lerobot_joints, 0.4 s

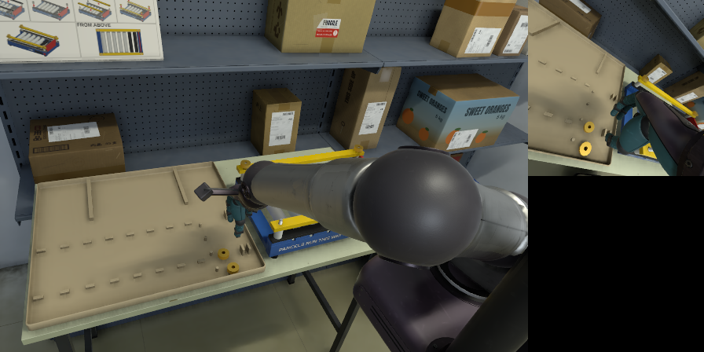R joints -101 62 -63 116 58 20 20, 404 286 112, -1 0 -100, 98 -19 -1, 34, tips 15 23 124, 24 71 126, 7 71 125, -10 40 66, -22 39 60. Torso joints 669. Base. Camera -156 539 710, 71 -38 -59, -39 -91 13
{"j1.pos": -100.7, "j2.pos": 61.9, "j3.pos": -62.9, "j4.pos": 115.8, "j5.pos": 58.4, "j6.pos": 19.7, "j7.pos": 20.0, "grip.pos": 35, "thumb_x.pos": 14.8, "thumb_y.pos": 22.8, "thumb_z.pos": 124.0, "index_x.pos": 23.7, "index_y.pos": 71.4, "index_z.pos": 125.6, "middle_x.pos": 6.6, "middle_y.pos": 71.2, "middle_z.pos": 125.1, "ring_x.pos": -9.6, "ring_y.pos": 40.0, "ring_z.pos": 65.9, "little_x.pos": -21.6, "little_y.pos": 39.0, "little_z.pos": 59.6, "t1.pos": 669.0, "forward.pos": 0.0, "left.pos": 0.0, "turn_left.pos": 0.0}

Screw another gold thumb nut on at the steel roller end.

{"j1.pos": -104.0, "j2.pos": 78.4, "j3.pos": -69.7, "j4.pos": 106.1, "j5.pos": 56.6, "j6.pos": 37.3, "j7.pos": 45.2, "grip.pos": 35, "thumb_x.pos": 14.8, "thumb_y.pos": 22.9, "thumb_z.pos": 124.4, "index_x.pos": 23.9, "index_y.pos": 71.9, "index_z.pos": 125.5, "middle_x.pos": 6.6, "middle_y.pos": 71.2, "middle_z.pos": 125.1, "ring_x.pos": -9.6, "ring_y.pos": 40.0, "ring_z.pos": 65.9, "little_x.pos": -21.4, "little_y.pos": 39.0, "little_z.pos": 59.7, "t1.pos": 668.7, "forward.pos": 0.0, "left.pos": 0.0, "turn_left.pos": 0.0}
